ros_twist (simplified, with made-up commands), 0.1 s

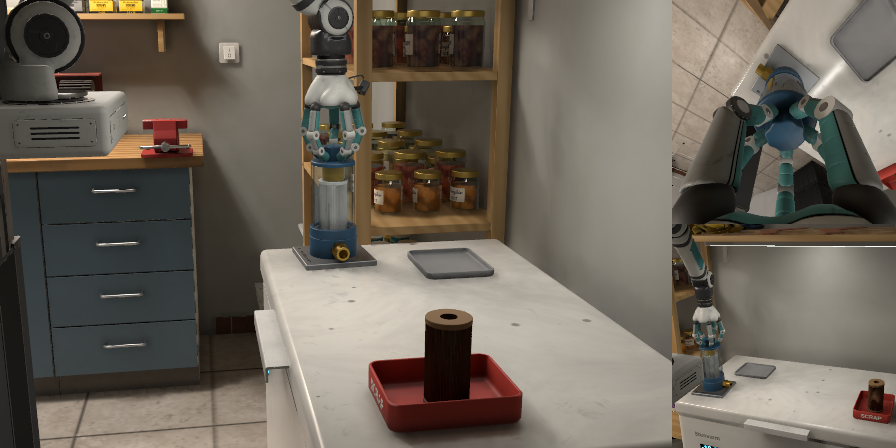R 549 129 212, 1 1 -100, -23 -97 -1, 36, tips 0 -25 146, 25 -10 145, 18 20 145, -12 23 145, -24 -5 145. Base. Camera 315 -1400 445, 15 96 -23, 99 -16 0

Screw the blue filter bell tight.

twist: {linear: {x: 0.027, y: 0.011, z: 0.114}, angular: {x: 0.10, y: 0.04, z: 0.60}}
gripper: {position: 0.022}
thumb: {thumb_x: 0.000, thumb_y: 0.000, thumb_z: 0.000}
index: {index_x: 0.000, index_y: 0.000, index_z: 0.000}
middle: {middle_x: 0.000, middle_y: 0.000, middle_z: 0.000}
ring: {ring_x: 0.000, ring_y: 0.000, ring_z: 0.000}
little: {little_x: 0.000, little_y: 0.000, little_z: 0.000}
cmd_vel: {linear: {x: 0.000, y: 0.000}, angular: {z: 0.00}}
